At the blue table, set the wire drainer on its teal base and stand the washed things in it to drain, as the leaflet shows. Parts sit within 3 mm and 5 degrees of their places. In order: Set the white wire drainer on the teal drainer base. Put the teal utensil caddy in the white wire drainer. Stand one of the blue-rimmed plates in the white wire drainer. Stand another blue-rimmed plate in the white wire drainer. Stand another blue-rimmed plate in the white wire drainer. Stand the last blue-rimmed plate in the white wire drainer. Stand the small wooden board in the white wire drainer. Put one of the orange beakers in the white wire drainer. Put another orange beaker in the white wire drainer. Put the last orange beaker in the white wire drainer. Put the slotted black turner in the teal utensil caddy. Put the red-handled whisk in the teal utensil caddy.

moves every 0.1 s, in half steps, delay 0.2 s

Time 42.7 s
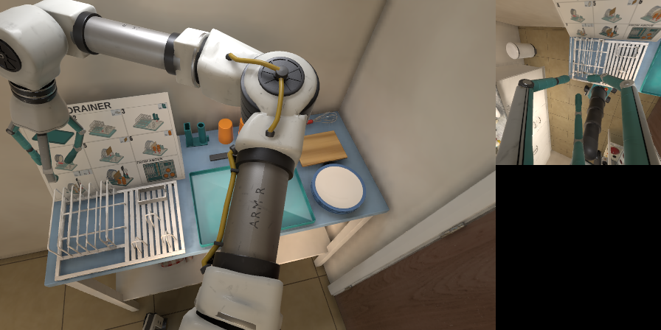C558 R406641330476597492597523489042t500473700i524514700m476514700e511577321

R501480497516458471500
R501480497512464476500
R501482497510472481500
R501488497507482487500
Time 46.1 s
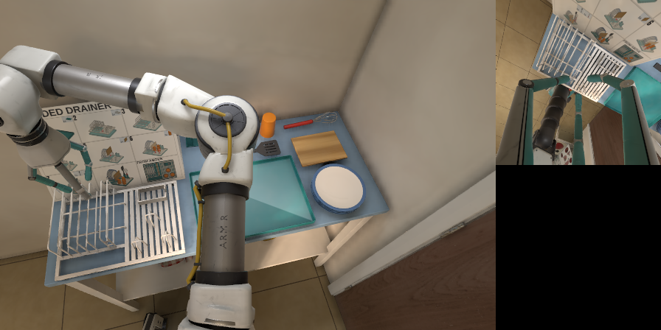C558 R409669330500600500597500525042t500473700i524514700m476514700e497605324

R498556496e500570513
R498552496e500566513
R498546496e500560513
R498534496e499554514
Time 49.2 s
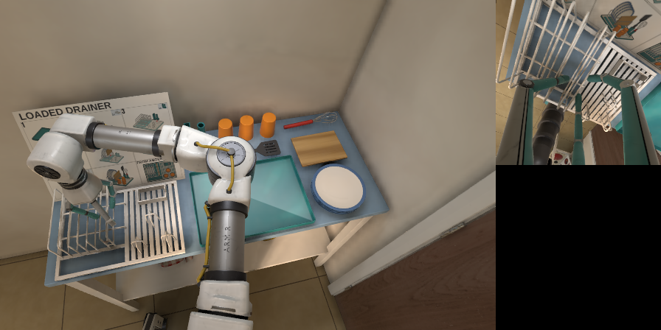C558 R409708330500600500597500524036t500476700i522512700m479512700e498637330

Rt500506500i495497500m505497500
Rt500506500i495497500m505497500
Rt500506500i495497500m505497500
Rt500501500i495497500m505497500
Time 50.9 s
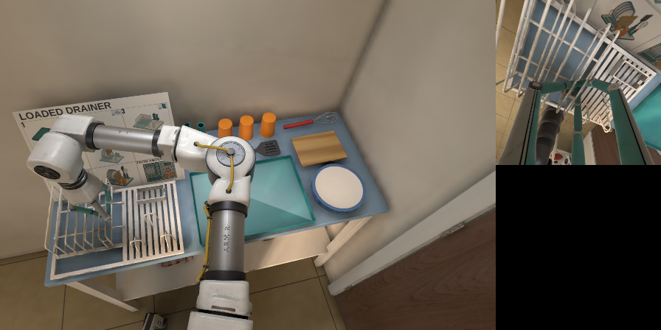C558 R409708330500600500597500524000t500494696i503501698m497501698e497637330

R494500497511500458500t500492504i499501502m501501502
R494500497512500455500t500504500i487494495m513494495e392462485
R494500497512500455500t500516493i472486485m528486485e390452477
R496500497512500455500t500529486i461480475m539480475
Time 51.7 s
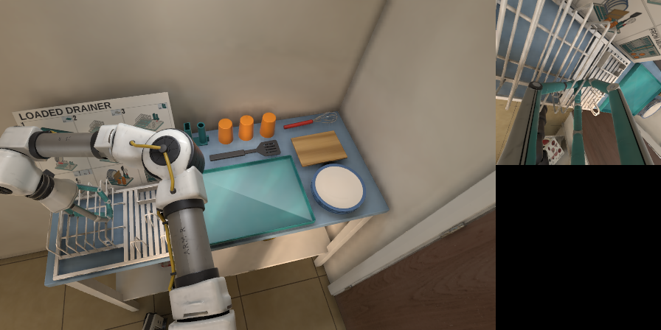C558 R411709331543589511587455522000t500494696i503500699m497500699e465625323

R500454500t500508497i481491491m519491491
R504446498t500521491i467484481m533483481
R513444500t500530486i460481475m540481475e515452490
R535450506e530448493
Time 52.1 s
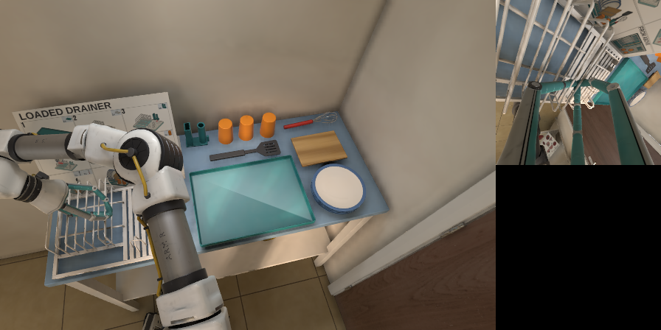C558 R411704331550586512583449521001t500489698i504498699m496498699e462619321

R565460515e556448499
R589470522e579450503
R605478527e591448501
R612484526e593456500
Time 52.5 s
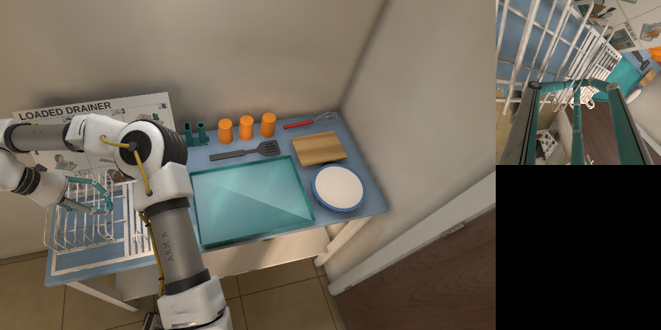C558 R418697333550586513583449521000t500491697i503498698m497498699e470610320

R612486526e598470502
R612490526e600480501
R613492528e602488500
R611494529e602490495
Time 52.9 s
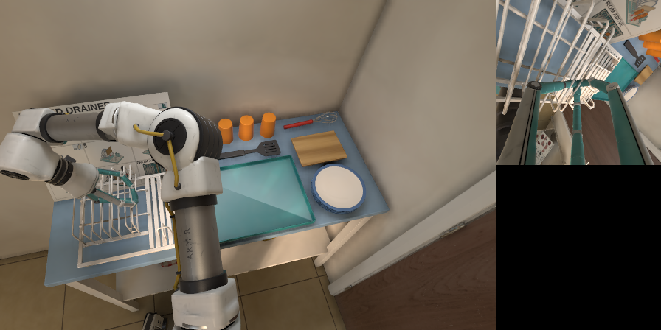C558 R436695338549586513583449521000t500491697i503498698m497498699e487604321

R611494529e598494493
R610496527e595494487
R610496527
R610496527
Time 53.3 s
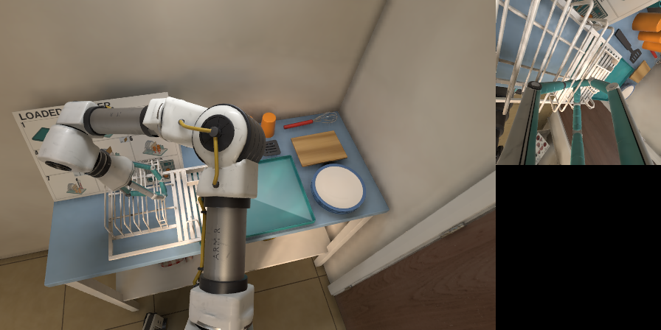C558 R455694344549586512584449521000t500491697i503498698m497498699e505602320

R610496527
R610496527
R610498527
R610500527e585506468
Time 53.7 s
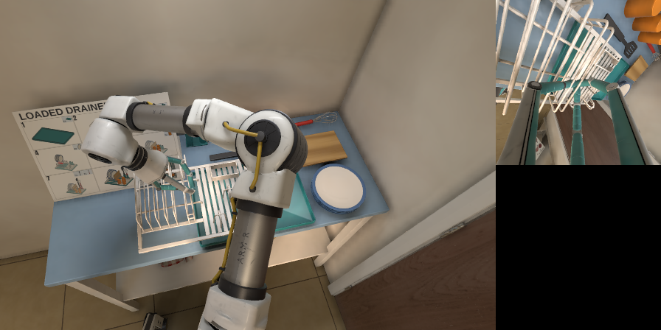C558 R474695349549586512584449521000t500491697i504498698m497498699e521602316

R610502527e581506465
R608504528501500497500e582518467
R605508526e581528468
R592514523e567528473
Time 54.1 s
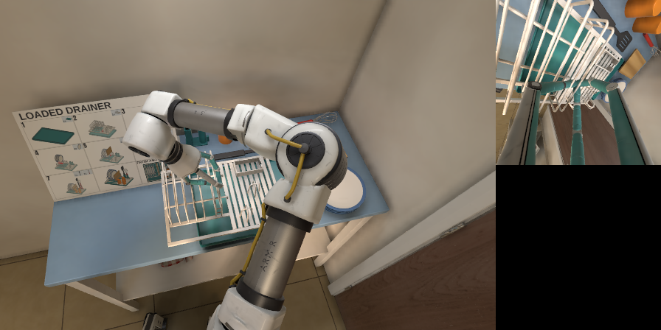C558 R494696354549586512584449521000t500491697i503498698m497498699e536604310

R569522518
R541520510
R517512502
R504502500
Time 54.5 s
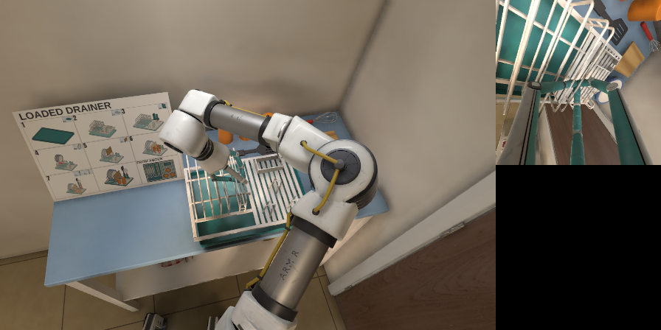C558 R509699358549586512584449521000t500491697i504498698m497498699e545608307

hold
hold
hold
hold
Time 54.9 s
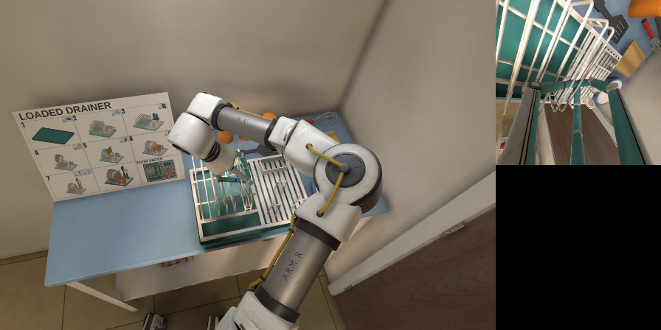C558 R510701359550586512583449521000t500491697i504498698m497498699e546608307

hold
hold
R496492497
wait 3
R499496498501500497500
R499498498502502495500
R499506498
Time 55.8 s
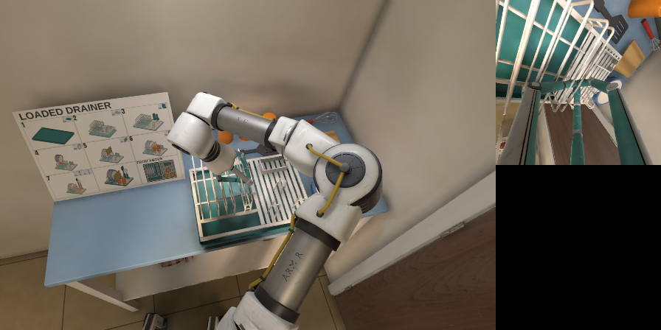C558 R510700359550586512583449521000t500491697i504498698m497498699e546608307

R496514497
R496520497501500497500
R496520497
R496518497
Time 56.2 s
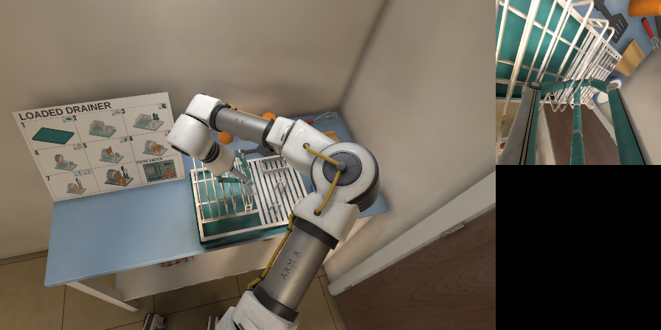C558 R511702359551585512583447520000t500491697i504498698m497498699e545609308

R497514499
R497510499
R497506499
hold
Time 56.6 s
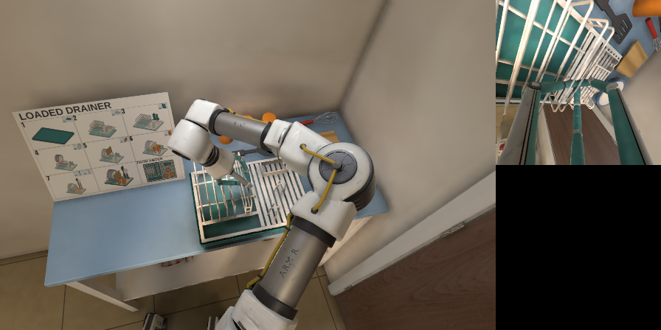C558 R511706359552585513582447520000t500491697i504498698m497498699e544611309

R496500497
hold
hold
hold
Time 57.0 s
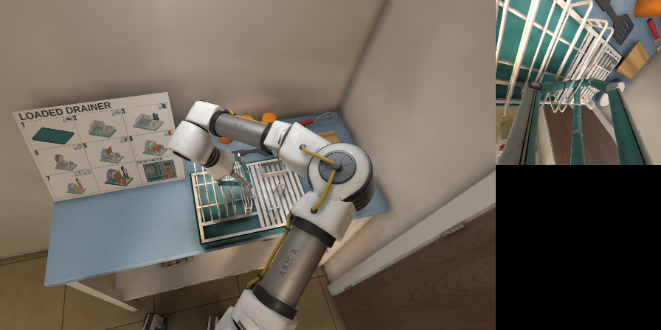C558 R511707359551585512583447520000t500491697i504498698m497499699e545611309

R497494499
R496490497
R498488496
R497488495
R497494495
R497498495
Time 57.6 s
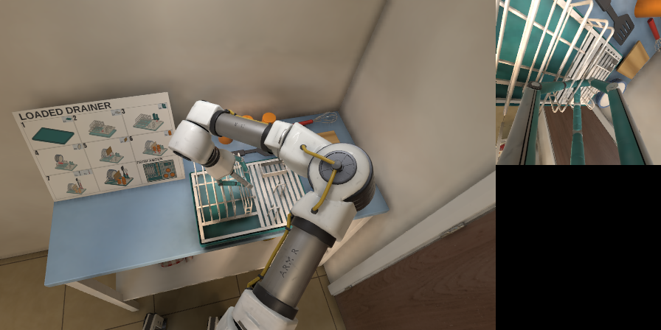C558 R511707359551585512583447520000t500491697i504498698m497498699e544611309

R498502496
hold
R498500496
hold
